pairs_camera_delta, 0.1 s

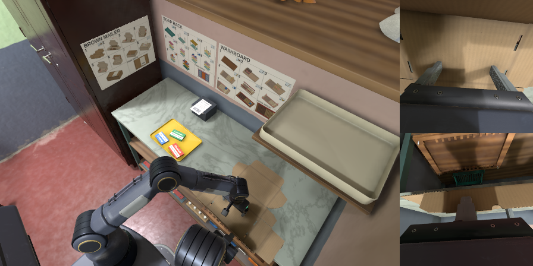R 131 438 920, 48 3 88, -72 -56 41, 0. L 160 345 1031, 4 57 82, -72 -55 42, 100. Base. Camera 1845, 0 -60 -80

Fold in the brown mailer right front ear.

R: position x=+19 y=+30 z=-13 rotation rx=-5.5 ry=-6.2 rz=+3.5 | L: position x=-1 y=+6 z=+9 rotation rx=+0.2 ry=+0.1 rz=+0.0 grip=+1 | base forward=+0 left=+0 turn_left=+0.0
